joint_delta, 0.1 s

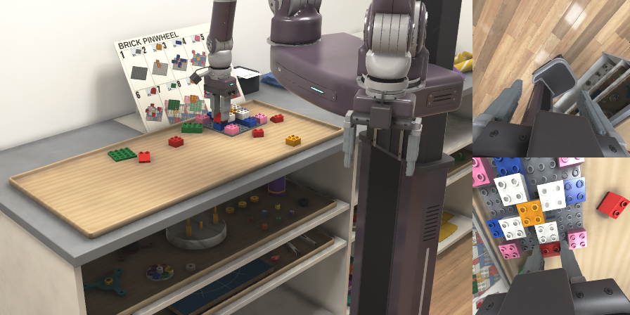R joints 85 46 50 68 1 16 72, 93 -567 58, 1 -1 -100, -36 93 -1, 30. L joints 50 2 23 144 1 11 -5, 187 336 281, 1 1 -100, 71 -71 0, 94. Torso joints 830. Base. Camera 837 1161 742, -38 -83 -40, -91 42 -1

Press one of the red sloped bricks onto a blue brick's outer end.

R500507501496499495502470 L500500500500499500501500 B500500500
